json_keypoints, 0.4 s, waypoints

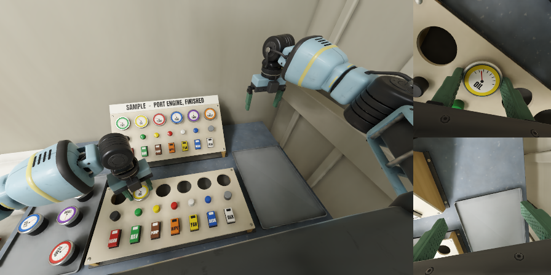R 605 -343 1092, 1 0 -100, -1 -100 0, 110. L 412 155 930, -1 0 -100, 39 -92 0, 56. Base. Head -11 44. Camera 116 -16 1430, 71 -14 -69, -20 -98 0
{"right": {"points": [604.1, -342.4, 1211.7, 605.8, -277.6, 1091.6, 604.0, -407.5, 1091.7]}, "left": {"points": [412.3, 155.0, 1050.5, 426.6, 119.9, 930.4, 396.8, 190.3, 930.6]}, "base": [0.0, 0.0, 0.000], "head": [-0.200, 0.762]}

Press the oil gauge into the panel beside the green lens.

{"right": {"points": [604.1, -342.3, 1210.4, 605.7, -277.5, 1090.3, 603.9, -407.4, 1090.5]}, "left": {"points": [411.4, 155.2, 1050.5, 427.8, 114.9, 930.4, 393.7, 195.5, 930.6]}, "base": [0.0, 0.1, 0.000], "head": [-0.200, 0.761]}
